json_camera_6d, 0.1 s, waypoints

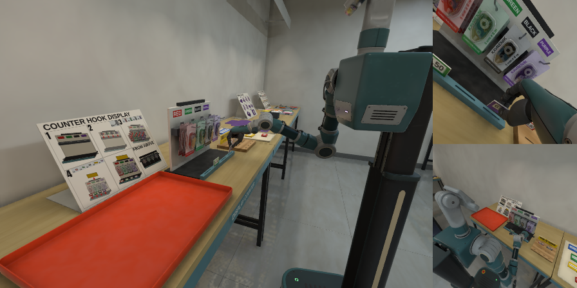R 84 5 1147, -30 81 50, -86 -45 21, 0, tips 15 39 124, 24 53 125, 7 53 125, -10 42 56, -22 42 51. Base. Camera 400, 2 -96 -28
{"arm": {"position": [0.084, 0.005, 1.147], "rotation": [-0.401, 0.367, -0.839, -0.865, -0.454, 0.214], "gripper": 0.000, "thumb": [0.015, 0.039, 0.124], "index": [0.024, 0.053, 0.125], "middle": [0.007, 0.053, 0.125], "ring": [-0.010, 0.042, 0.056], "little": [-0.022, 0.042, 0.051]}, "base": [0.000, 0.000, 0.000]}

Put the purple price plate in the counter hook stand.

{"arm": {"position": [0.083, 0.012, 1.150], "rotation": [-0.411, 0.362, -0.837, -0.862, -0.453, 0.228], "gripper": 0.000, "thumb": [0.016, 0.050, 0.119], "index": [0.023, 0.047, 0.123], "middle": [0.006, 0.047, 0.122], "ring": [-0.010, 0.042, 0.056], "little": [-0.022, 0.042, 0.051]}, "base": [0.000, 0.000, 0.000]}
